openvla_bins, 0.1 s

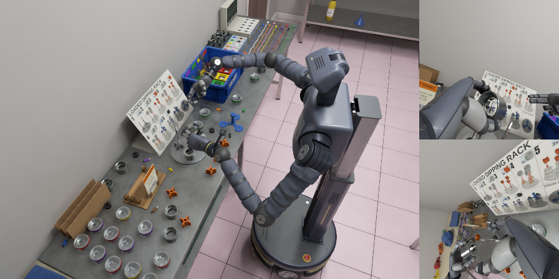R -63 -213 1569, -3 84 -55, -79 31 53, 79, tips 15 0 125, 24 94 126, 7 94 126, -10 40 66, -21 39 60. L -80 -42 1486, -21 -43 88, 95 14 29, 56, tips 14 -8 124, 24 -79 125, 6 -79 125, -10 -43 56, -22 -41 51. Base. Camera 1305, -4 -67 -74

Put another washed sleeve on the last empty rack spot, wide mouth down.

124 132 122 114 132 129 211 128 128 128 128 128 128 128 128 128 128 128 128 128 128 128 128 117 128 141 126 131 108 128 128 128 128 128 128 128 128 128 128 128 128 128 128 128 128 128 128
